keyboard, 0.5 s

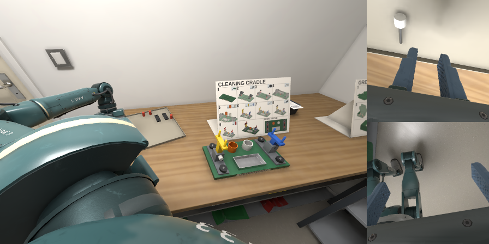R 435 145 -134, 0 100 0, 65 0 -76, 110. L -308 397 416, 13 94 -32, 92 0 39, 28. Base. Head 49 37. Camera 466, 0 60 80, 100 0 0

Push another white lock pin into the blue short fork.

L> a42 f24 k3 q1 l1
